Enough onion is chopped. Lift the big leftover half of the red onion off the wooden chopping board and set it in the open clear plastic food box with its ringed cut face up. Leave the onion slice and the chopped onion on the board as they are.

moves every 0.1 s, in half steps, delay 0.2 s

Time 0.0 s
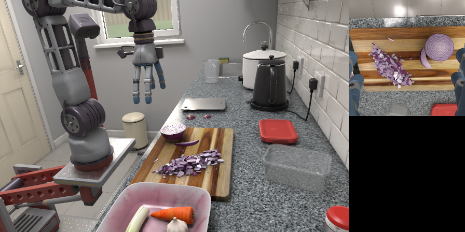C522 R476555441499600501524500597126t518426647i518574647m482574647r482426647e392479483

hold
R505508509500508500500t500504500i500496500m500496500r500504500
R513522524500522500500t500507500i500493500m500493500r500507500
R520536538500530500500t500510500i500490500m500490500r500510500
R525548550500532500500t500505501i500495501m500495501r500505501
R530560556502534499500t500514503i500478504m500478504r500522504
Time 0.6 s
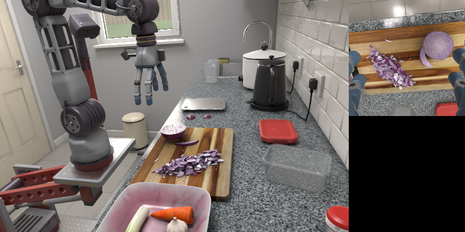C522 R479559446499600500537500593117t518433647i518566647m482566647r482434647e393479481

R533568559502534499500t500498499i500499499m500499499r500501499
R532576557502534499500t500499498i500500498m500500498r500500498
R529582554500532497500t500497499i500506498m500506498r500494498
R523578544500532497500t500514502i500481501m500481501r500519501
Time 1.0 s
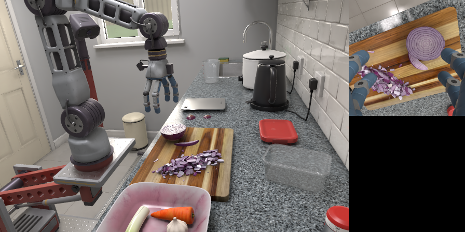C522 R485574458499600500559500581105t518437647i518558648m482558648r482442648e399478478

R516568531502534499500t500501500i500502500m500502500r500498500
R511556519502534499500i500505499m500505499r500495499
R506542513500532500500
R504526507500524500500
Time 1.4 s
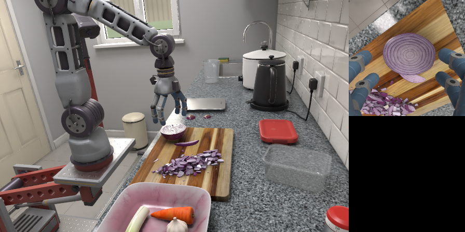C522 R489589465500600500577500564100t518441648i518557648m482557648r482443648e407478476

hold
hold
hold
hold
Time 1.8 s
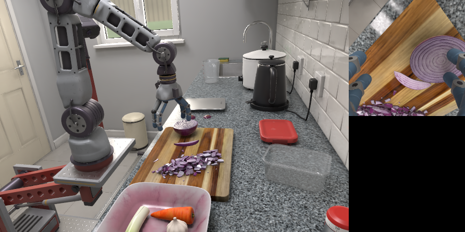C522 R489592466500600500583500555108t518438647i518562647m482562647r482438647e410478476

R501500502
R516502512t500499500i500502500m500502500r500498500
R534502524
R542504530t500499500
R542504530
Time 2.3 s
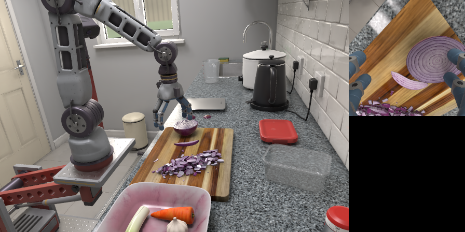C522 R493592469500600500583500555110t518437647i518563647m482563647r482437647e413479476

R535504525
R524504516
R515516505
R507530496
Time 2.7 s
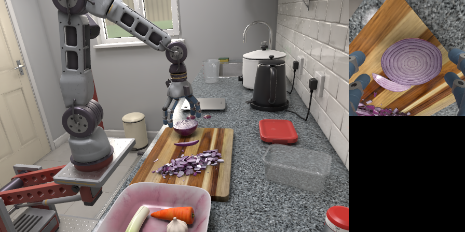C522 R500593474500600500583501555111t518437647i518564647m482564647r482436647e420480476

R505536493
R505532493
R503520495
hold
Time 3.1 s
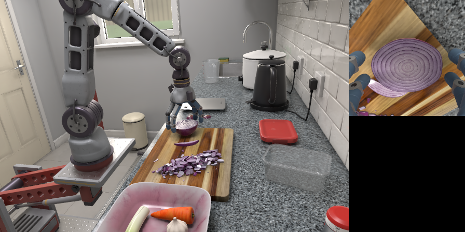C522 R502600473500600500583500555111t518437647i518564647m482564647r482436647e426481476

hold
Rt500503500i500499500m500499500r500501500
Rt500506500i500496500m500496500r500504500
Rt500509500i500492500m500492500r500508500
Rt500510500i500490500m500490500r500510500
Ri500489500m500489500r500511500
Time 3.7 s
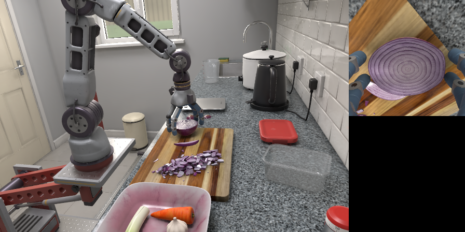C522 R502601473500600500583500555105t518441647i518561647m482561647r482439647e426481476

Rt500505500i500496500m500496500r500504500
Rt500495500i500496500m500501500r500504500
Ri500498500m500498500
Rt500499500i500492500m500491500r500507500
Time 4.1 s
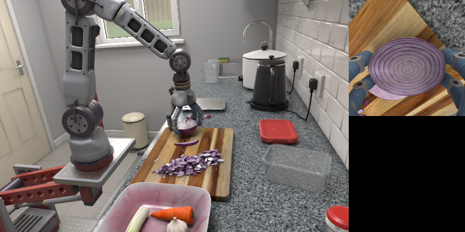C522 R502601473500600500583500555088t518448647i518552647m482553647r482448647e426481476

Rt500506501i500487500m500486500r500512500
Rt500509501i500486500m500485500r500514500
hold
Rt500505500r500515500
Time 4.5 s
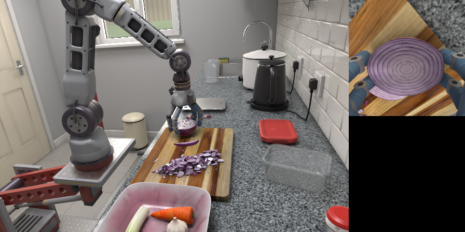C522 R502601473500600500583500555086t518447647i518548647m482550647r482450647e426481476

Ri500489500
hold
hold
hold
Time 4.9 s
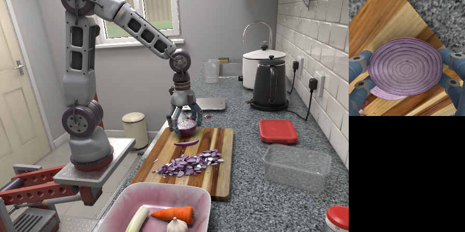C522 R502601473500600500583500555084t519448647i518547647m482549647r482451647e426481476

hold
hold
hold
hold
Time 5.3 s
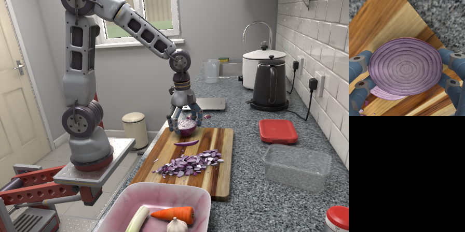C522 R502601473500600500583500555083t519448647i518547647m482548647r482451647e426481476

hold
R500484500
R500466500500502500500t500504500i500491500m500490500r500511500
R502446499500510497500t500503500i500492500m500491500r500510500
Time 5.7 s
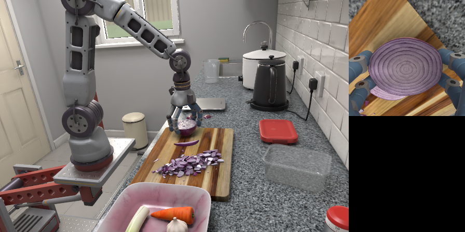C522 R502601473500600500583500555083t519448647i518547647m482548647r482451647e425480476

R506432495500520497500t500502500i500493500m500492500
R518418481502526499500r500509500
R538418464502528499500i500494500m500493500
R558442444500528500500
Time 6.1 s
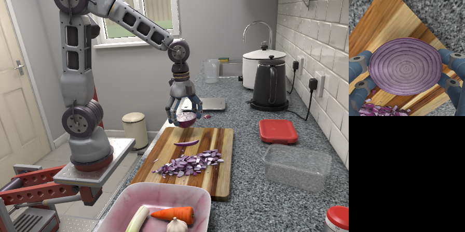C522 R503588472501600500588499547084t519447647i518547647m482548647r482451647e419479476

R573470431500528500500
R580490425500530497500r500509500
R580496425500530497500t500502500
R580500425499528498500m500494500
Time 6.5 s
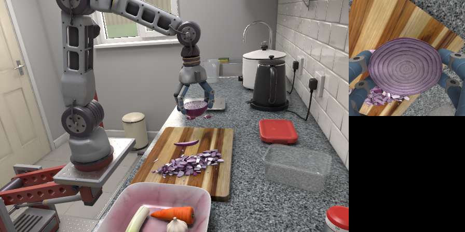C522 R516578459502600500596498527084t519447647i518547647m482548647r482451647e429481472

R580500425499528498500
R580498425499528496500i500495500
R580500425500528497500
R580498425500528497500
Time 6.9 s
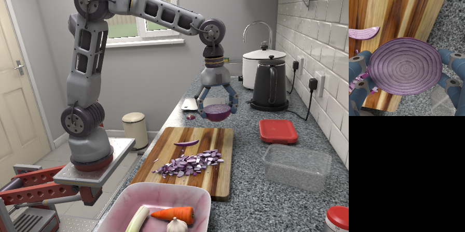C522 R533578443503600500600497505084t519447647i518547647m482549647r482451647e446488465

R580502425500530497500r500508500
R577502424499530496500
R580506425499528496500
R580508425500528497500
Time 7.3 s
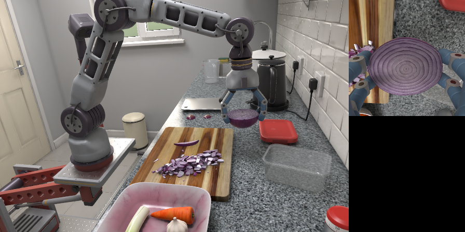C522 R551578427504600500599496483084t519447647i518547647m482549647r482451647e462498456

R579512426500528497500
R570510434500528497500
R559508446500528497500
R545508458497530497500
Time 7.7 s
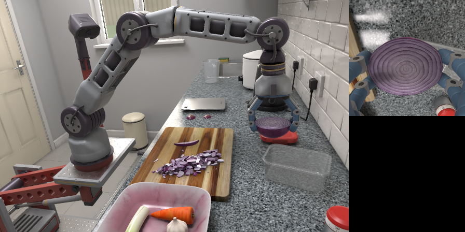C522 R568580411505600499593495463084t519447647i518547647m482549647r482451647e478515446

R533506468497528497500
R518502484500516497500
hold
hold
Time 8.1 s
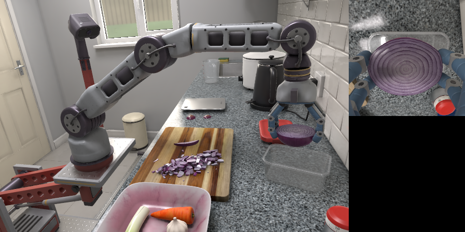C522 R577582402506600497583493445085t519447647i518547647m482549647r482451647e486527441

hold
R495512491500500503500
R493528483502500506500
R490546479504500507500
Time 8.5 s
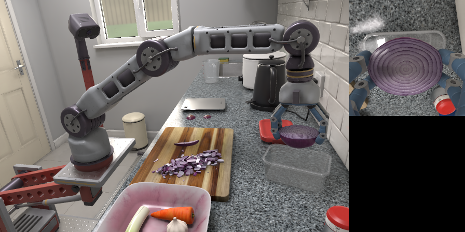C522 R577582402506600497583493445085t519447647i518547647m482549647r482451647e486528441

R491556484502500506500
R495562491501500504500
R500562497501500504500
R500554500
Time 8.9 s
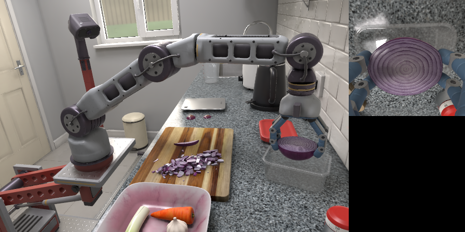C522 R575593398502600499583498444085t519447647i518547647m482549647r482451647e487532438

R500544500
R500526500
R500516500
R500504500
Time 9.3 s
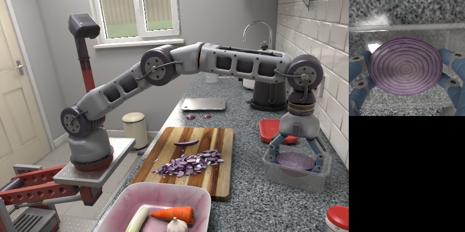C522 R574604398500600500583500444085t519447647i518547647m482549647r482451647e488534438

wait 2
R500500500t500502500i500496500m500495500r500507500
Rt500501500i500499500m500498500r500502500
Rt500499500i500501500m500501500r500499500
hold
